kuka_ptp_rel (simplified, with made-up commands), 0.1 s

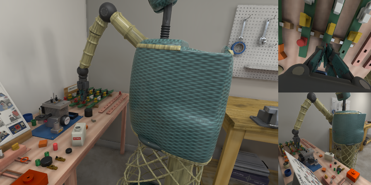R joints 133 -10 -1 106 16 -27 71, 719 -153 84, 1 0 -100, -98 -21 -1, 6. Torso joints 652. Base. Camera -151 749 529, 36 -88 -29, -91 -40 7

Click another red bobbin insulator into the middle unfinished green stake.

PTP_REL {A1 0.84, A2 -0.07, A3 0.02, A4 0.35, A5 0.01, A6 -0.44, A7 0.02}
GRIP(8.2)
